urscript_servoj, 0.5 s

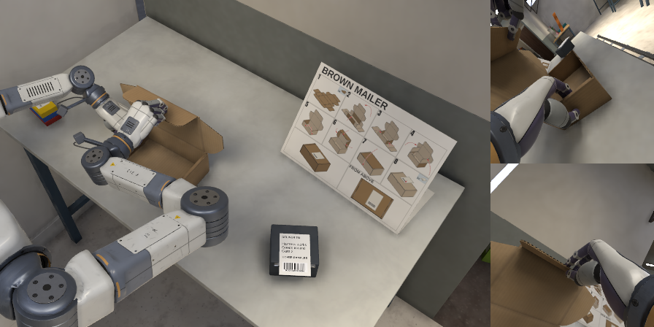R joints 74 9 -103 103 -22 -93 102, 588 81 249, 84 7 -54, 54 3 84, 0, tips 14 41 124, 25 54 126, 1 55 125, -10 43 56, -22 42 51. L joints 46 44 -53 70 114 -68 -86, 562 214 52, 6 -28 -96, -2 96 -28, 11, tips 15 -35 123, 23 -60 123, 6 -62 122, -10 -43 55, -22 -42 51. Torso joints 727. Base. Camera -1 -675 1219, 48 38 -79, 63 -78 0
servoj([1.2973, 0.1654, -1.7957, 1.7962, -0.3888, -1.6308, 1.7718]) # right
rq_move(255) # right
set_thumb([0.014, 0.041, 0.124]) # right
set_index([0.025, 0.054, 0.126]) # right
set_middle([0.001, 0.055, 0.125]) # right
set_ring([-0.010, 0.043, 0.056]) # right
set_little([-0.022, 0.042, 0.051]) # right
servoj([0.7993, 0.7686, -0.9253, 1.2221, 1.9885, -1.1862, -1.5009]) # left
rq_move(226) # left
set_thumb([0.015, -0.035, 0.123]) # left
set_index([0.023, -0.060, 0.123]) # left
set_middle([0.006, -0.062, 0.122]) # left
set_ring([-0.010, -0.043, 0.055]) # left
set_little([-0.022, -0.042, 0.051]) # left
set_torso([0.727])
set_base([0.000, 0.000, 0.0000])

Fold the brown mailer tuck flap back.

servoj([1.1882, 0.1209, -1.9274, 1.6106, -0.7267, -1.6703, 1.9196]) # right
set_thumb([0.019, 0.072, 0.109]) # right
set_index([0.020, 0.036, 0.118]) # right
set_middle([0.005, 0.039, 0.117]) # right
set_little([-0.021, 0.041, 0.052]) # right
servoj([0.8097, 0.7249, -0.9484, 1.1280, 1.9796, -1.2220, -1.5140]) # left
set_thumb([0.015, -0.036, 0.122]) # left
set_index([0.022, -0.060, 0.122]) # left
set_ring([-0.010, -0.043, 0.057]) # left
set_little([-0.021, -0.042, 0.051]) # left
set_torso([0.725])
set_base([0.000, 0.000, -0.0001])
